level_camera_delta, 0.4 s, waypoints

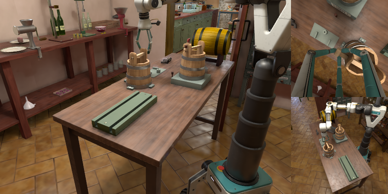R 8 328 1294, 8 99 11, -51 13 -85, 18, tips 0 -18 199, 12 6 199, -13 6 199. Base. Camera 517, 0 45 89, 100 0 0

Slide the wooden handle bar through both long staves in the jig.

R495500492500500500485t500524491i488482493m513482493
